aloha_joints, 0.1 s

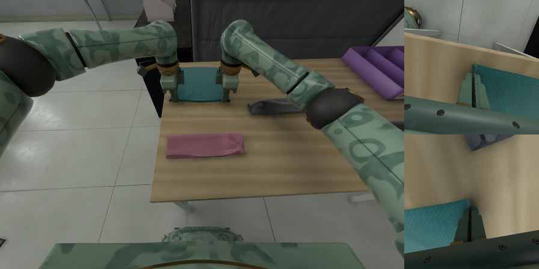R joints 90 13 -64 67 111 -127 3, 638 -90 16, 0 2 -100, -100 0 0, 3. L joints 111 17 -102 69 126 -96 -9, 638 106 17, 0 0 -100, 100 1 0, 3. Torso joints 163. Base. Head 0 57. Camera 221 0 399, 54 0 -84, 0 -100 0
[1.932, 0.304, -1.784, 1.204, 2.197, -1.682, -0.165, 0.02, 1.565, 0.226, -1.116, 1.177, 1.934, -2.216, 0.054, 0.03, 0.163, 0.000, 0.000, 0.000, -0.002, 0.999]

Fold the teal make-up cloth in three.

[1.974, 0.343, -1.786, 1.307, 2.221, -1.699, -0.098, 0.05, 1.593, 0.275, -1.143, 1.291, 2.026, -2.259, 0.159, 0.05, 0.163, 0.000, 0.000, 0.000, -0.005, 0.998]
